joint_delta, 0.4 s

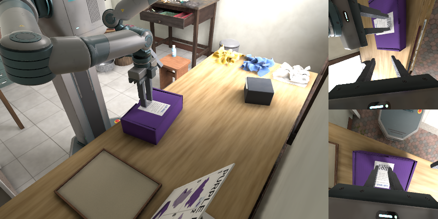R joints 86 32 -100 117 -99 81 82, 507 -112 98, 0 0 -100, -8 100 0, 35. L joints 103 0 -118 138 56 -99 58, 467 16 175, 66 11 -74, -74 -6 -67, 60. Torso joints 735. Base. Camera 950 -649 617, -43 64 -63, 85 53 -4

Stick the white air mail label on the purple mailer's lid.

R491501496502491497503500 L500500500499500501499500 B500500500
